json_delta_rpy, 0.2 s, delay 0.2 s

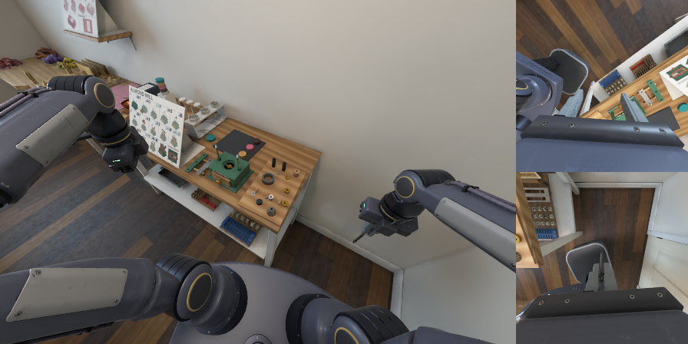R 315 -247 158, 0 0 -100, -22 -98 0, 7. L 271 409 281, 0 -1 -100, 87 50 -1, 70. Base. Camera 45 20 658, 63 16 -76, 24 -97 0

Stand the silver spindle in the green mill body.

{"right": {"position": {"x": 0.2, "y": 0.2, "z": 0.0}, "grip": 0.00}, "left": {"position": {"x": 0.2, "y": 0.2, "z": -0.2}}, "base": {"forward": -10.0, "left": 48.7, "turn_left": -4.4}}
